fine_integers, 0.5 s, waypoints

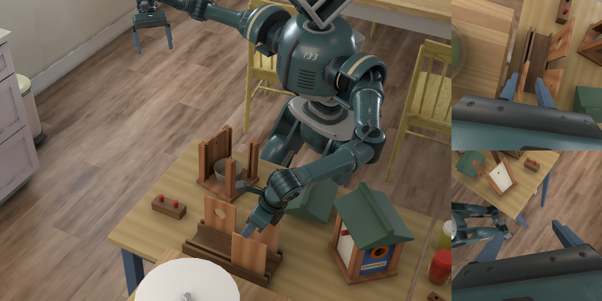R 405 -399 314, 20 55 -81, 94 -35 0, 100. L 617 359 203, 16 -37 -91, -91 -42 1, 36. Base. Camera 1306 1093 1304, -49 -59 -64, -78 63 1
40492,-39905,31443,-22078,-15418,-7202,9998,61679,35892,20308,24138,-15427,5076,3622,0,0,0

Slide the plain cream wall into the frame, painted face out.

40497,-39911,31437,-22068,-15415,-7206,9998,61816,36253,13766,24047,-15564,5162,3622,-3,2,-2
